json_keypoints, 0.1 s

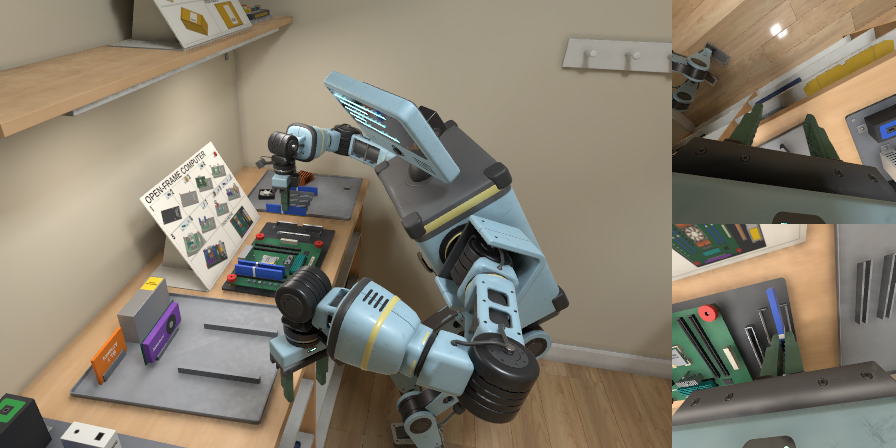R 467 -336 90, 0 -1 -100, -32 -95 1, 5. L 459 411 112, 1 0 -100, 89 46 1, 58. Base. Camera 492 1002 786, -12 -86 -50, -99 13 2
{"right": {"points": [466.6, -335.4, 210.1, 470.6, -324.4, 90.0, 462.6, -348.3, 90.2]}, "left": {"points": [458.2, 410.7, 232.4, 493.2, 429.0, 112.6, 424.5, 393.2, 112.2]}, "base": [0.0, 0.0, 0.000]}

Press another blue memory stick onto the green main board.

{"right": {"points": [479.4, -277.0, 212.6, 482.8, -268.4, 92.6, 476.2, -287.5, 92.7]}, "left": {"points": [458.3, 410.9, 232.5, 493.2, 429.1, 112.7, 424.5, 393.3, 112.3]}, "base": [-0.1, -0.1, 0.000]}
